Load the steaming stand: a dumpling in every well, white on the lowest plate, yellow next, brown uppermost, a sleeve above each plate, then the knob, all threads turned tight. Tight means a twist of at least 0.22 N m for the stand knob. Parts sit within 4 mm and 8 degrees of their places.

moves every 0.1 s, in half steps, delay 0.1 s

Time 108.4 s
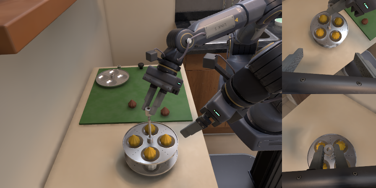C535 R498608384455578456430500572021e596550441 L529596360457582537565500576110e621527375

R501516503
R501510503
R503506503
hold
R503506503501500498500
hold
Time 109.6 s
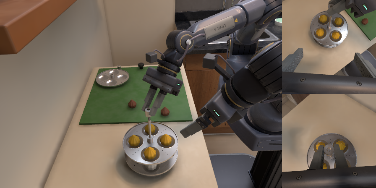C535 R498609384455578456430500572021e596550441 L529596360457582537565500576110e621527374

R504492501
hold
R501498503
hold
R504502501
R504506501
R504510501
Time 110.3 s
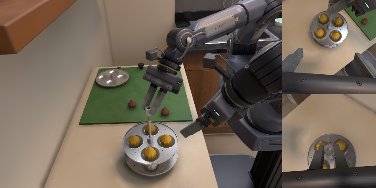C535 R499608384455578456430500572021e596550441 L529596360457582537565500576110e621527375

R503514503
R501516503
R501512503
hold
R503506503
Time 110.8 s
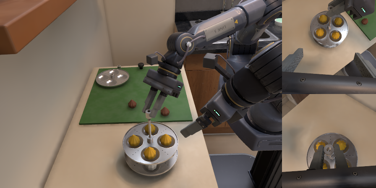C535 R499611384454577456430500572021e596550441 L529596360457582537565500576110e621527374

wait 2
R503498503
R503490503
R501480503
R501478503
R504486501
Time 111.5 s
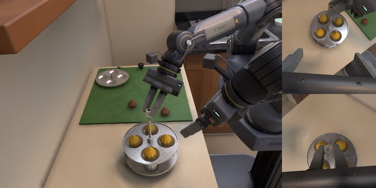C535 R498609384455578456430500572021e596550441 L529596360457582537565500576110e621527374

R504492501
hold
hold
R499498504
R498500508
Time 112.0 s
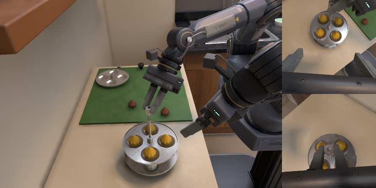C535 R499607384455578456430500572021e596550441 L529596360457582537565500576110e621527375

R498502506
R501504504
R503510503
R503516503
R502516501
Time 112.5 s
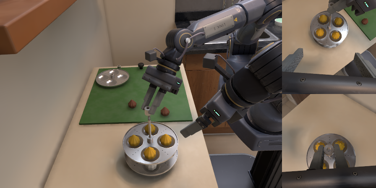C535 R498609385455578456430500572021e596550441 L529596360457582537565500576110e621527375

R501512503
hold
hold
hold
R499502502503500497500
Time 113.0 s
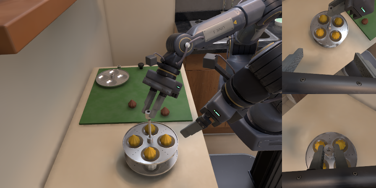C535 R498612385455578456430500572021e596550441 L529596360457582537565500576110e621527374

R500506500506500494500
R499508502506500496500
R499510502
R499510502
R499508502
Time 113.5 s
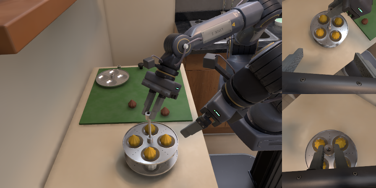C535 R498614385458581459430500571021e594552439 L529596360456582537565500576110e621527374

R499504502
hold
hold
hold
R499506502497500503500e500494506
R501516503494502506500
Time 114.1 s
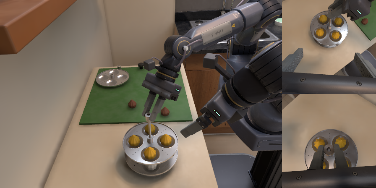C535 R498615385458581459430500571021e594552439 L529596360457582537565500576110e621527374

R501536503494502506500
R501558503497500503500
R501568503
R501562504
R501544504
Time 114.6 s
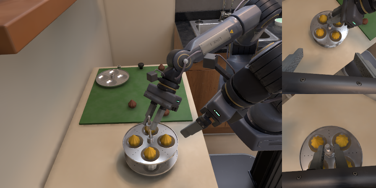C535 R498626385455578456430500572021e593553439 L529596360457582537565500576110e621527374

R501524503500500500512
hold
hold
R501498503
hold
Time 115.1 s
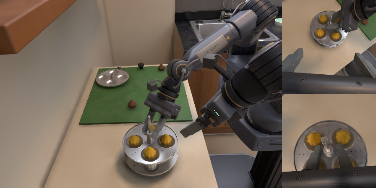C535 R498633385455578456430500572033e591555438 L529596360457582537565500576110e621527374

hold
hold
hold
R504498501
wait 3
R511484510
R522466522
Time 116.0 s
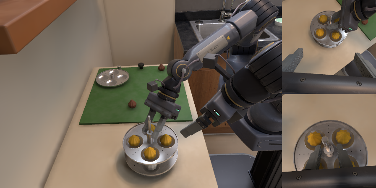C535 R498633385455578456430500572033e592554438 L529596360457582537565500576110e621527375

R534452545500502500500
R541456566501504498516
R539482586501512496500e538454540
R533516599504520493500e528470530
R525536603507524492500e518482521
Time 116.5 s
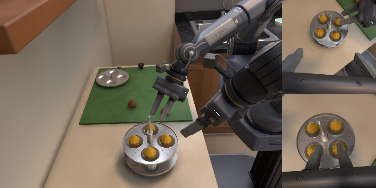C535 R507625399454578458434501575034e600544446 L529596360457582537565500576110e621527374

R522542600505524491500e510486514
R523546604505526491500e502488513
R523546604505524491500e498490514
R521546602506524494500e491492514
R520542593506522494500e487494513
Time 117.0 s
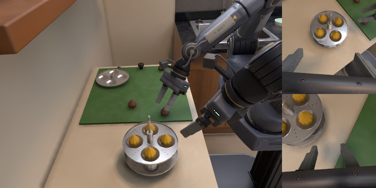C535 R513638429453584474454501589049e601539453 L529596360457582537565500576110e621527374

R517532571504516495500
R512520548503512497500
R505508523
R504502508501502498500
hold
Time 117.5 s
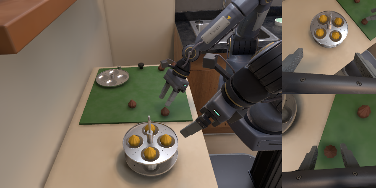C535 R516644442453586482464500593049e599538455 L529596360457582537565500576110e621527374

hold
R504526501
R507552504
R506556506
R506550506500500500493e400492585
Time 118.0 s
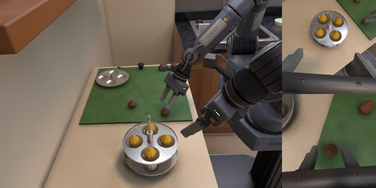C535 R516649442453587482464500593049e593538457 L529596360456582537565500576110e621527374

R505536504e407496590
R501520503e435502565
Re469504530
hold
hold
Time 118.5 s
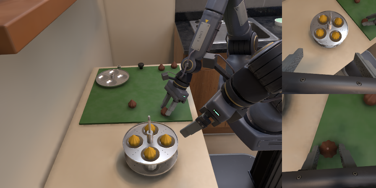C535 R517658443453587482464500593042e574537474 L529596360457582537565500576110e621528374

R502500501500500500489
hold
hold
hold
hold
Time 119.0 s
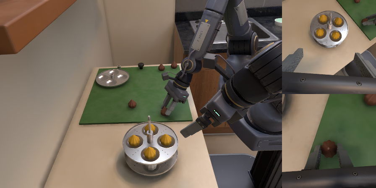C535 R517658442453587482464500593033e574537473 L529596360457582537565500576110e621528374

R503492503
R505484504501500498500e554496444
R499464504500500500500e598504400
R487436508499500504500e608508407
R475426525499504502500e579506446
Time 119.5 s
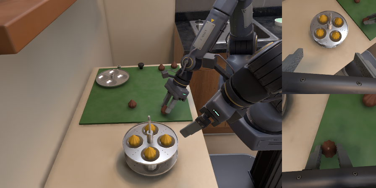C535 R516652443454587482464500593032e591538458 L529596360457582537565500576110e621528375

R452444551500512500500e522508478
R432472572500518500500e473512493
R424490578500520500500e448516500
R424496576500518500500e440520503
R427498575499518502500
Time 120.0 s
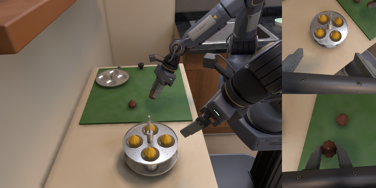C535 R502643456452587487475500597032e589540456 L529596360457582537565500576110e621527374

R428498578499520502500
R429498576500520500500
R429498576500518500500
R429498576501518503500
R426498577501520503500
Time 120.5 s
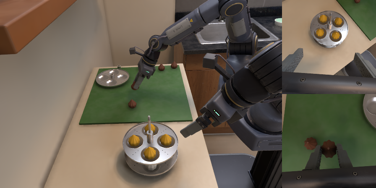C535 R480643478451587497494500600032e569550457 L529596360456582537565500576110e621528375

R426498577499520502500
R427498575500520500500
R430498574500518500500
R430498574499518502500
R433498571499518502500
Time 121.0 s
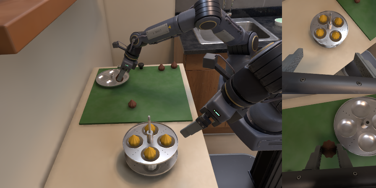C535 R461643496451587505511500599032e555560461 L529596360456582537565500576110e621528375

R443498559499514502500
R461498542499510502500
R479496527499506502500
R492498512
R499498504
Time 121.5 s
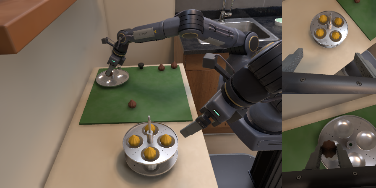C535 R448643510451587511523500597032e544570469 L529596360457582537565500576110e622528375

hold
hold
hold
R505524504e495506503
R507550504500502500500e491516503
R507560504e489522503
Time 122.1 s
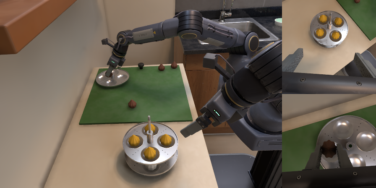C535 R448648511451587511523500597032e542572470 L529596360457582537565500576110e621527375

R503550503
R503532503
R502520501500500500515
R502508501
hold
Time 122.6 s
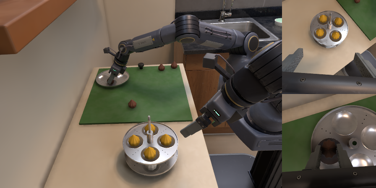C535 R448657511451587512524500597040e541576470 L529596360457582537565500576110e622528375

hold
hold
hold
R504478501
R505456497500498500500
R516436478500496500500
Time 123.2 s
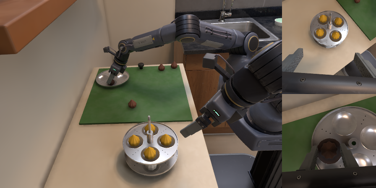C535 R448652510451587511523500597047e542573469 L529596360457582537565500576110e622528375

R528432452500492500503
R543452428500488500500
R552482412500484500500
R556498405500480500500
R556502405500480500500e554464463
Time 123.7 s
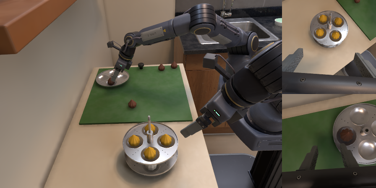C535 R458643493450586506512500599050e552564461 L529596360457582537565500576110e622528375

R556502405500480500500
R560502402500480500500
R559502404500480500500
R555502411500480500500
R541502433500486500500
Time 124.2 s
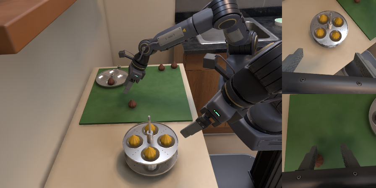C535 R473643467450586497493500600050e568556450 L529596360457582537565500576110e621527375

R526500458499492497500
R515500480499494497500
R506498496500498500500
hold
hold
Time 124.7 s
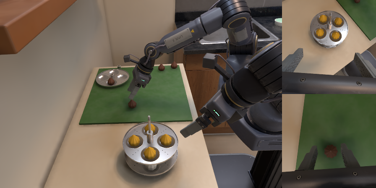C535 R478644458450587494487500599050e574554447 L529596360457582537565500576110e621527374

R505526504
R506552506
R506558506e472510514
R504548506500500500492e474508515
R503534503e481510506
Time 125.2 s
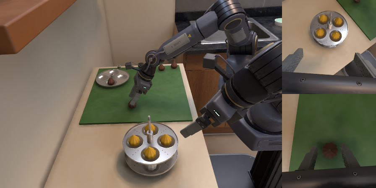C535 R479654459450587494487500599050e571556448 L529596360457582537565500576110e621527375

R502520501e489508503
R502508501e493504502
Re497502501
hold
R501498503500500500489
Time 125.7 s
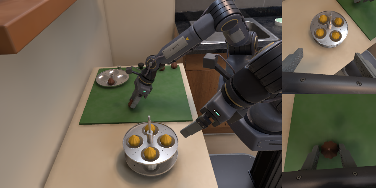C535 R479658459451587494487500599042e568557449 L529596360457582537565500576110e621528375

hold
hold
hold
R502496501
R504482501
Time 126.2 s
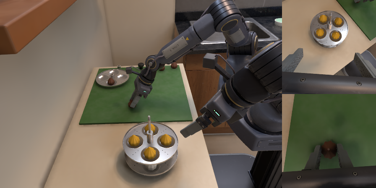C535 R479658459451587494487500599033e568557449 L529596360457582537565500576110e622528375

R501464504
R492440518
R481426534497502501500
R464442560497506501500
R448470582500510500500
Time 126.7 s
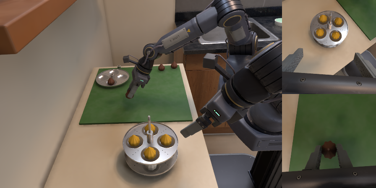C535 R476645464450586494488501599032e571554450 L529596360457582537565500576110e622528375

R440490592500510500500
R440496594500510500500
R442498593500512500500
R442498593500512500500
R440500592499510502500
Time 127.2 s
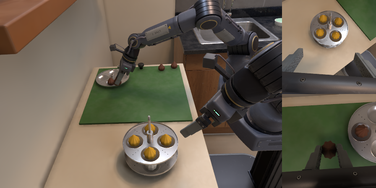C535 R459643488451587499499500600032e557559460 L529596360456582537565500576110e622528375

R440498592501510503500
R442498595502512501500
R444498589500510500500
R444498589499510502500
R447498584499510502500
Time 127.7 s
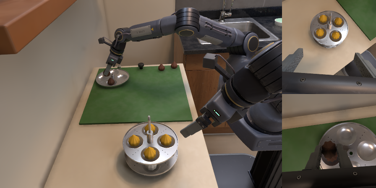C535 R443643513451587504509500600032e541570475 L529596360456582537565500576110e622528375

R464498560
R477498539500504500500
R490498518
hold
R502498501499500502500
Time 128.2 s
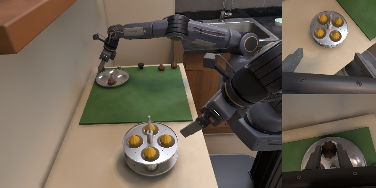C535 R435643525451587507513500599032e534579488 L529596360457582537565500576110e622528375

hold
R502502501
R500524500
R500550500
R500556500
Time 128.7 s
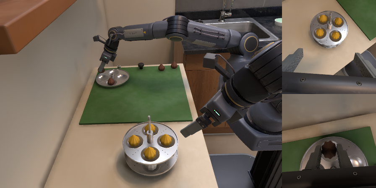C535 R434647525451587506513500599032e534580488 L529596360457582537565500576110e622528375

R501546503
R503532503e496512505
R502520501500500500515e498506508
R502508501e499504504
hold
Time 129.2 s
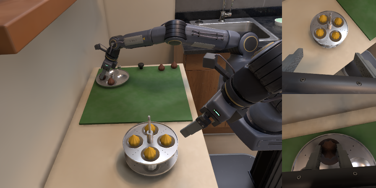C535 R434657525451587506513500599032e532585489 L529596360457582537565500576110e622527375

hold
hold
hold
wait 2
R502478501
R508454501
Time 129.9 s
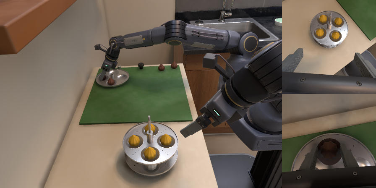C535 R434655525451587507513500599047e532584488 L529596360457582537565500576110e622527375

R532434506
R558430515500502500503
R584452521501504498500
R604480524501506498500
R613498527499506497500
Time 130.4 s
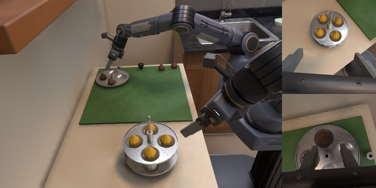C535 R451642528451587508516500599050e542565482 L529596360457582537565500576110e622527375

R614502525499504496500
R613504527499504496500
R613502527499506496500e550438514
R613502527499506496500
R614502525499504496500
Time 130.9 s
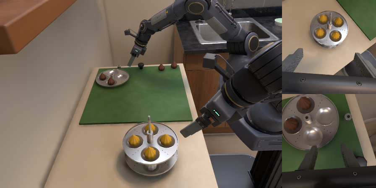C535 R478643534454588509519500598050e553551483 L529596360457582537565500576110e621527375

R613502527499504496500
R611502526499506497500
R614502525501506498500
R610502523501504496500
R586502520499504496500e548470535
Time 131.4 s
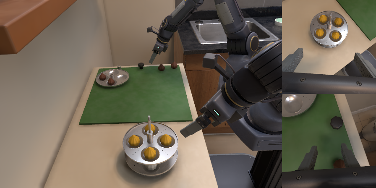C535 R511644541456589511524500597050e571534494 L529596360457582537565500576110e621528374

R558502515e533480528
R529502507
R510500503
hold
hold
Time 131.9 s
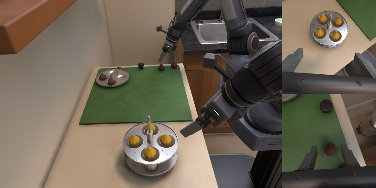C535 R519644543457590511525500597050e576531498 L529596360457582537565500576110e621527374

hold
hold
R506526502
R508552502
R506556502
R504548499500500500492
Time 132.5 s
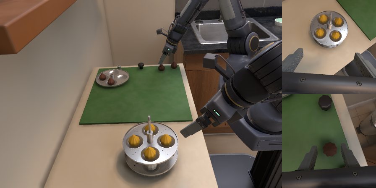C535 R519651543457590511525500597050e573533507 L529596360457582537565500576110e621527374

R504534499
R504520501
R504508501
hold
hold
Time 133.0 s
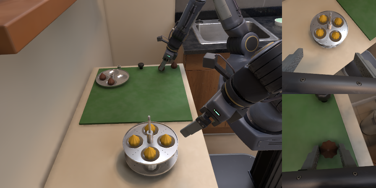C535 R520658543457590511525500597042e570535512 L529596360457582537565500576110e621527374

R502498501500502500489
hold
R502500501500500500500
hold
R500496500
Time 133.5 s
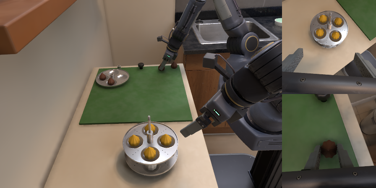C535 R520658543458590511525500597034e570535512 L529596360457582537565500576110e621527374

R500484500
R498468499
R489444496499500502500
R471430491
R446442480500498500500
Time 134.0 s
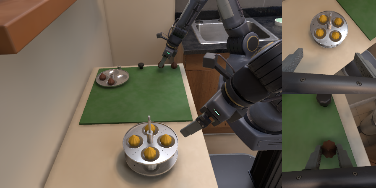C535 R519651543457590511525500597032e574533507 L529596360457582537565500576110e621527374

R421464472500496500500
R407484469500494500500
R405496469500494500500
R405500469500494500500
R405498469499496502500e452544472
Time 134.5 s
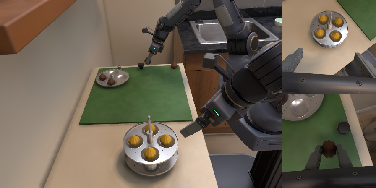C535 R498643536458590510522500598032e564540487 L529596360457582537565500576110e621527374

R407498469499496502500
R407498469499494502500
R409498470499494502500
R416498473499496502500
R439498480499496502500
